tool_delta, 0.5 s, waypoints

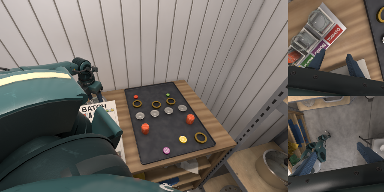R 339 197 -357, 0 100 0, 35 0 -94, 110. L -257 497 529, 3 100 8, 92 1 -39, 57. Base. Head 50 42. Camera 634, 0 67 74, 100 0 0

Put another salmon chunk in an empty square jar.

R500500500 L574672504508511436500 B500500500 E499500
